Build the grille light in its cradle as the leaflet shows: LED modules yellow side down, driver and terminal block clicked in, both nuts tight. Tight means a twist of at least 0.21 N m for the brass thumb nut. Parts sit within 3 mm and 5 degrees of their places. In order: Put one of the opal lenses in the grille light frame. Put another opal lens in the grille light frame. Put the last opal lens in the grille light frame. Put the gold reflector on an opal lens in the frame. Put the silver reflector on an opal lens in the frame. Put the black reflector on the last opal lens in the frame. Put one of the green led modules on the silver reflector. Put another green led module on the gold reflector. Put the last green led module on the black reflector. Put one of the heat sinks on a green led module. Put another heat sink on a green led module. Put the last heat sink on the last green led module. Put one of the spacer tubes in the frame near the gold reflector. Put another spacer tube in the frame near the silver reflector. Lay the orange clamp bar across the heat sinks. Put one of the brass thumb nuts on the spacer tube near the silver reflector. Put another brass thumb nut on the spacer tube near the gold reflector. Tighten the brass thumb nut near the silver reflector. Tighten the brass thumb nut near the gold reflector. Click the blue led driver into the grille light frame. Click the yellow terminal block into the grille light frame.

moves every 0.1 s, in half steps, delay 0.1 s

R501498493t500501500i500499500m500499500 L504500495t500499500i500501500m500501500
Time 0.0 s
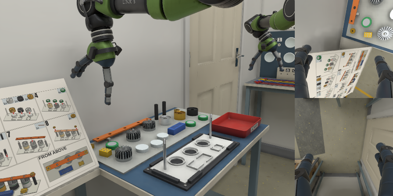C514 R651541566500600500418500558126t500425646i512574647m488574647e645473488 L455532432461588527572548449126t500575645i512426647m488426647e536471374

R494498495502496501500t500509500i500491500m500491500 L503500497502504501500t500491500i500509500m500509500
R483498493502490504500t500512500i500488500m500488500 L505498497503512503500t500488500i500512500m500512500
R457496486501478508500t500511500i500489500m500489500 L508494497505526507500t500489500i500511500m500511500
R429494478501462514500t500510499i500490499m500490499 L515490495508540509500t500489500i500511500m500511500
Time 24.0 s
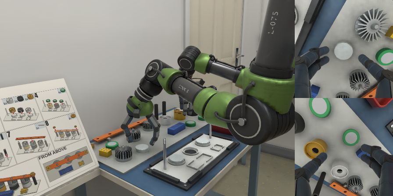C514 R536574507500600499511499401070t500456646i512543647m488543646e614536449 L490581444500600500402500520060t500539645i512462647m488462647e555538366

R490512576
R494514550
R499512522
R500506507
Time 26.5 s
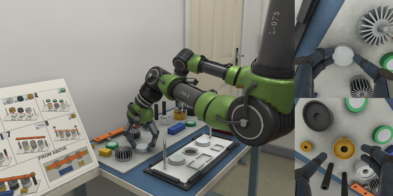C514 R533577524499600500511500401070t500456646i512543647m488543646e608533456 L490586443500600500402500519037t500527644i512473646m488473646e556538365

L572472482500508500500
L595478477500514500500
L605482474500522500500
L607488473500526500500
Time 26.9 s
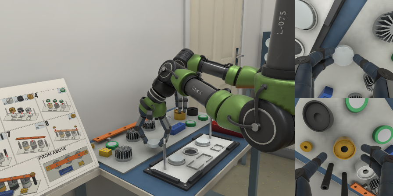C514 R533577524499600500511500401070t500456646i512543647m488543646e608533456 L503581441500600500403500525037t500527644i512473646m488473646e560539359

L607492473498528499500
L606498472498528499500
L599504475498528499500
L577512478501522498500
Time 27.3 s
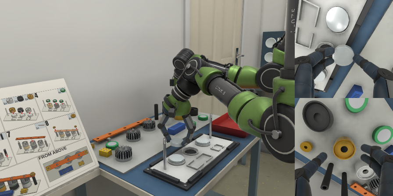C514 R533577524499600500511500401070t500456646i512543647m488543646e608533456 L522580436499600500409499541037t500527644i512473646m488473646e565539347

L551516487501516498500
L526514491
hold
hold
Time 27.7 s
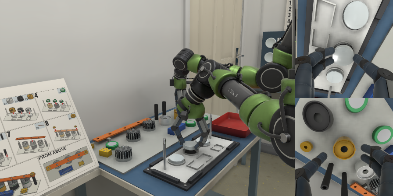C514 R533577524499600500511500401070t500456646i512543647m488543646e608533456 L530582434499600500413500549037t500527644i512473646m488473646e566538340

hold
R501514496t500504500i500497500m500497500 L501506498
R500528497501500498500t500503500 L501510498
R500538497i500497500m500497500 L501514498
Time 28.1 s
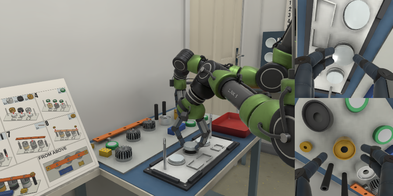C514 R533578524500600500511500401067t500457646i512542647m488542646e608533456 L530582435500600500413500549037t500527644i512473646m488473646e566538340

R500536497t500504499i500497500m500497500 L500516497
R501526496t500509499i500493500m500493500 L500512497
R502518497t500501500i500499500m500499500
Rt500498500i500501500m500501500
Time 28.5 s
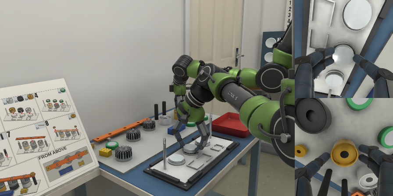C514 R533584524500600500511500401056t500464645i512537647m488537647e608533456 L530584435500600500413500549037t500527644i512473646m488473646e566538340

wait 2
Rt500499500
hold
Rt500504500i500496500m500496500 Lt500492498i500507498m500507498
Rt500511500i500489500m500489500 Lt500497500i500503500m500503500
Rt500504500i500497500m500497500 Lt500501500i500499500m500499500
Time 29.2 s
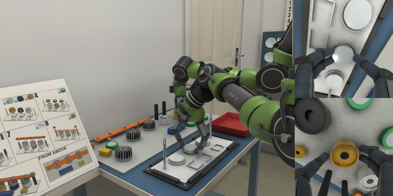C514 R533585524500600500511500401061t500461645i512539647m488539646e608533456 L530584435500600500413500549037t500527644i512473646m488473646e566538340

Rt500502500i500498500m500498500 Lt500502500i500498500m500498500
Rt500502500i500498500m500498500 Lt500503500i500497500m500497500
Rt500509499i500492499m500493499 Lt500504500i500496500m500496500
Rt500515497i500488498m500489498 Lt500505500i500494500m500494500
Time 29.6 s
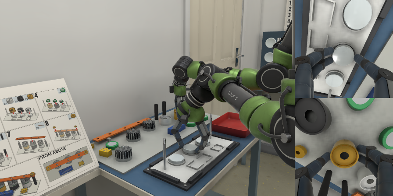C514 R533585524500600500511500401051t500466645i512534647m488533647e608533456 L530584435500600500413500549042t500530645i512471646m488471647e566538340

Rt500516496i500487497m500488497 Lt500505500
Rt500516496i500486497m500487498 Lt500503501
Lt500502501
R501498496 L501500498
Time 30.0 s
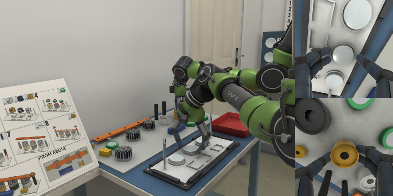C514 R533585524500600500511500401046t500469645i512532647m488532646e608533456 L530584435500600500413500549052t500535645i512466646m488466646e566538340

R501488496m500487497 L501490498
R499474487 L500474497
R495464462 L491446489500496500500
R489460429500498500500 L479422478500492500500
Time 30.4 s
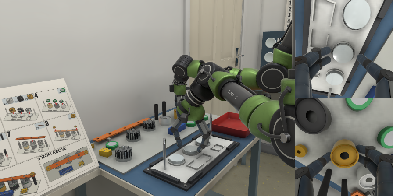C514 R533583524500600500511500401046t500468645i512532647m488531647e608533456 L530582435500600500413500549053t500536646i512466646m488466646e566538340

R484462395500496500500 L457414460500486500500
R481468374500494500500 L439418444500480500500
R481478364500492500500 L419432431500474500500
R478484362500492500500 L410446424500472500500
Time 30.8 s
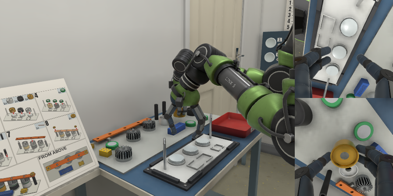C514 R531576508500600500513500401046t500468645i512532647m488531647e611535450 L523568429500600500409500542053t500536646i512465646m488465646e567538341

R478488362498492499500 L404460417497470500500
R479492360498492499500 L403468416497470500500
R479492360498492499500 L401474415499470502500
R479492360500492500500 L399480414499470502500
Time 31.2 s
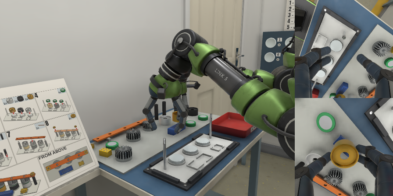C514 R527573484500600501518501402046t500468645i512532647m488531647e614536443 L507559416501600500403501526053t500536646i512465646m488465646e570538343

R479492360500492500500 L398484413499470502500
R479492360498492499500 L396486412499470502500
R477494359498492499500 L396490412499472502500
R477496359498492499500 L398496413499472502500
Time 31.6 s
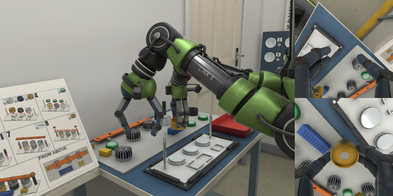C514 R523572460500600501523501403046t500468645i512532647m488531647e613536438 L490556401501600500400501508053t500536646i512465646m488465646e569539350

R477500359498492499500 L404508417499472502500
R480506363498492499500 L416520425499472502500
R480516373499492502500 L439528447499478502500
R484526391499492502500 L464530467499484502500
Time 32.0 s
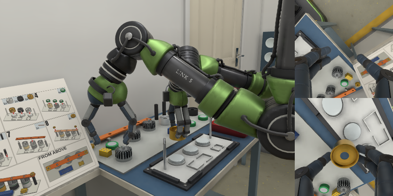C514 R520572435500600501528501404046t500468645i512532647m488531647e608535432 L473556387501600501400501491053t500536646i512465646m488465646e562539355

R488532423 L486522485
R495532455498496499500
R499522480 L500506497
R500512493
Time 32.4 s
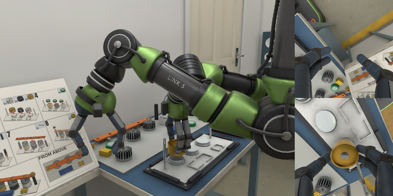C514 R517577420500600501531501405046t500468645i512532647m488531647e605534428 L468560383500600500401500484053t500536646i512465646m488465646e561539356

hold
hold
L501502496
hold
hold
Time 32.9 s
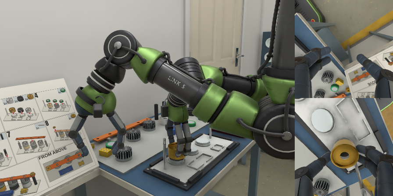C514 R517578419500600500532500405046t500468645i512532647m488531647e605534428 L468560383500600500401500484053t500536646i512465646m488465646e561539356

R498504499
R498508499
R498512499
R500514497
R500516497
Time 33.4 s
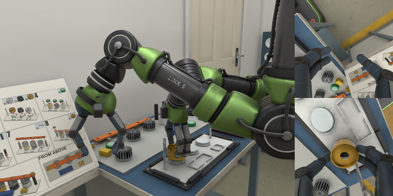C514 R517579420500600500532500405046t500468645i512532647m488531647e605534428 L468560383500600500401500484053t500536646i512465646m488465646e561539356

R501516496
hold
R501506498
hold
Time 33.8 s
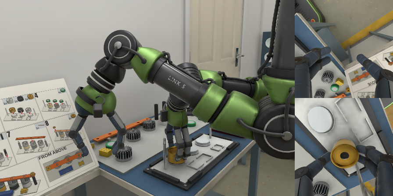C514 R517581420500600500532500405046t500468645i512532647m488531647e605534428 L468560383500600500401500484053t500536646i512465646m488465646e561539356

hold
hold
Rt500511497i500490498m500491498 Lt500504500i500496500m500496500
Rt500504499i500496499m500497499 Lt500508500i500492500m500492500
Rt500499500i500501500m500501500 Li500492500m500492500
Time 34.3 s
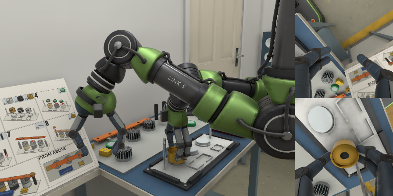C514 R517581420500600500532500405047t500468645i512532647m488531647e606534428 L468560383500600500401500484057t500538646i512464646m488464647e561539356

Rt500498500i500502500m500502500
Rt500497500i500503500m500503500
Rt500496500i500504500m500504500
Rt500490500i500509500m500510500
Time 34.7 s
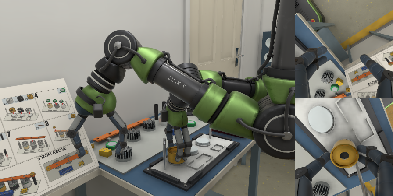C514 R517581420500600500532500405052t500465645i512535647m488534646e606534428 L468560383500600500401500484069t500543646i512457646m488457646e561539356

hold
Rm500506500
Ri500502500
R501500496 L501502498
R501490496 L504502508500502500500
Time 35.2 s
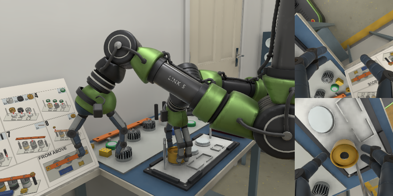C514 R517581420500600500532500405069t500456645i512543647m488542647e606534428 L468560383500600500401500484069t500544646i512457646m488457646e561539356

R501474498 L511504523500504500500
R505452511 L521508549500510500500
R511436530500498500500 L531512574500514500500
R521438564 L540514599500518500500
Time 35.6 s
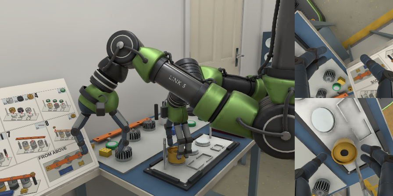C514 R517577420500600500532500405070t500456645i512543647m488543647e605534428 L470560387500600500401500486069t500544646i512457646m488457646e561539356

R529452594500498500500 L545514613501518498500
R536474616501496498500 L548514622501518498500
R537488624 L550516624501518498500
R539498625503496500500 L550516624503520500500
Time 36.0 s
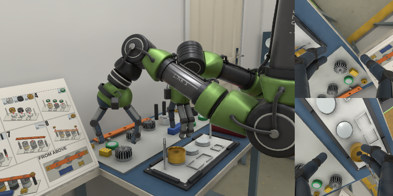C514 R521568435500600499533500406070t500456645i512543647m488543647e610536433 L477562407500600499400500497069t500544646i512457646m488457646e560539357

R539502625 L550516624503520500500
R539506625502496501500 L550514624503520500500
R539508625 L550514624501518498500
R539510625 L549514625501518498500
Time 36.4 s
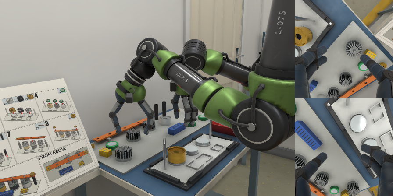C514 R528568458500600500535500406070t500456645i512543647m488543647e618538438 L485565429500600499400500509069t500544646i512457646m488457646e556539363

R539510625502498501500 L549514625503518500500
R539510625502496501500 L550514624503520500500
R539508625 L550514624503520500500
R539508625503496500500 L550514624503520500500
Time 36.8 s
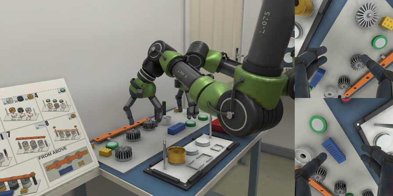C514 R534569481500600499537499407070t500456645i512543647m488543647e622538441 L494567452500600499402500520069t500544646i512457646m488457646e552537374

R539510625 L548514622500518500500
R537510627503496500500 L548514622500518500500
R537510627 L550514624503518500500
R539512625502498501500 L550516624503520500500
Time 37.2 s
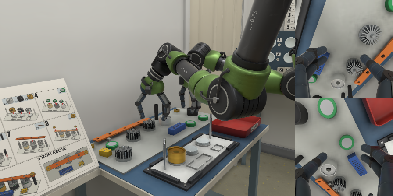C514 R541571504500600499539499408070t500456645i512543647m488543647e622538445 L502570475500600498405501531069t500544646i512457646m488457646e550532388

R538514623502498501500 L549518621503520500500
R535516613502496501500 L545520610503518500500
R530518600 L539522597503518500500
R523520571 L529522567503514500500
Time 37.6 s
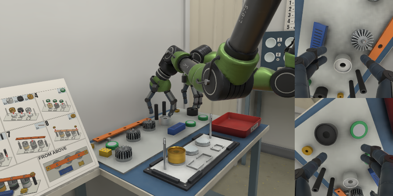C514 R547573527500600499541500409070t500456645i512543647m488543647e619537452 L511573497500600499409501543069t500544646i512457646m488457646e550524404

R514518542 L518520540503510500500
R507512517 L508514516
hold
hold
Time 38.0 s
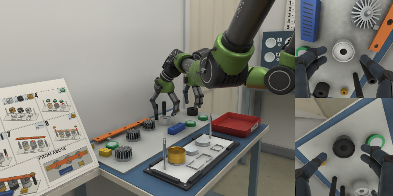C514 R550577537500600499542500409070t500456645i512543647m488543647e618536457 L515577507500600499413501549069t500544646i512457646m488457646e550519412

L499500494500500500500
hold
L501502496t500497500i500503500m500503500
L501514496t500496500
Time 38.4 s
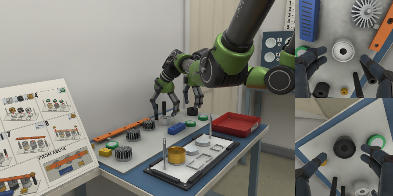C514 R550577537499600500542500409070t500456645i512543647m488543647e618536457 L515577507500600500413501549069t500544646i512457646m488457646e550519412

L502526494500500503500t500497500
L502536494t500495499i500505500m500504500
L502536494t500500499i500501500m500501500
L501526496t500501500
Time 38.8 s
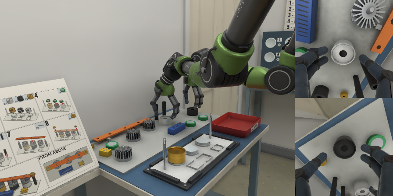C514 R550577537499600500542500409070t500456645i512543647m488543647e618536457 L515581507500600499413500549063t500540645i512460646m488460646e550519412

L501516496
hold
hold
hold
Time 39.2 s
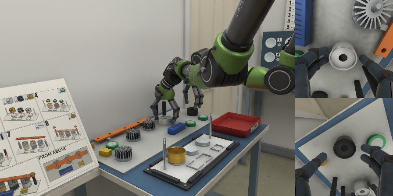C514 R550577537499600500542500409070t500456645i512543647m488543647e618536457 L515585507499600499413500549063t500541645i512461646m488461646e550519412

hold
Lt500492500i500508500m500508500
Lt500488500i500512500m500512500
Lt500499500i500501500m500501500
Lt500494499i500505499m500505499
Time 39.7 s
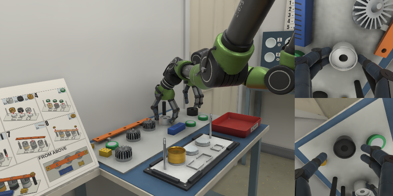C514 R550577537499600500542500409070t500456645i512543647m488543647e618536457 L515585507499600500413500549049t500534646i512467647m488468647e550519412

Lt500489497i500508498m500508498
Lt500483496i500513498m500513498
L501492496
L502480494i500513498m500512498
L507464480
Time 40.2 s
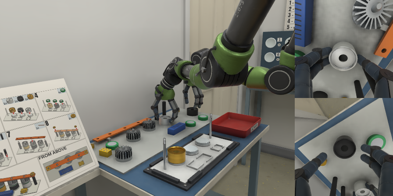C514 R550577537499600500542500409070t500456645i512543647m488543647e618536457 L515585507499600500413500549047t500532645i512468646m488468646e550519412

L520450455
L533442430
L545444409
L548448397
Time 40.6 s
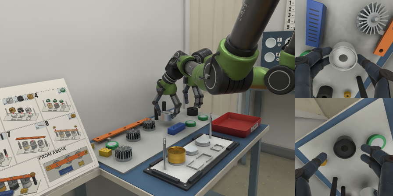C514 R550577537499600500542500409070t500456645i512543647m488543647e618536457 L517577501499600500413499549047t500532645i512468646m488469646e552524405

L552454392
R501500498 L550458391
L553462391498500499500
L553468388
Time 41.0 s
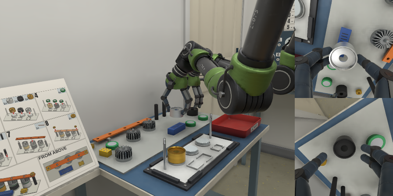C514 R550577537499600500542500409070t500456645i512543647m488543647e618536457 L526568484499600501413499549047t500532645i512468646m488469646e557532389

L554476386
L554494386
L554514389
L548542401
